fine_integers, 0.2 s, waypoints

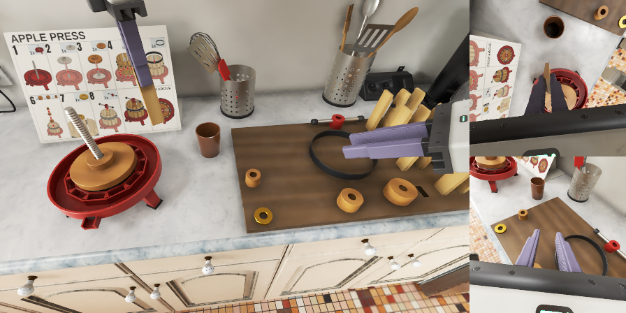R 464 -231 160, 46 65 -61, 81 -59 0, 34. L 573 193 244, -1 -1 -100, -82 -57 1, 11. Base. Head 1 46. Camera 150 1 456, 69 1 -72, 1 -100 0
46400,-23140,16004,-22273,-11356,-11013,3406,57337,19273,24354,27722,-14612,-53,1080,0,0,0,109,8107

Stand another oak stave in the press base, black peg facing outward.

44072,-35288,13139,-25116,-7353,-12238,3406,55684,29811,23227,30189,-8558,-108,37,2,1,0,-22,7922
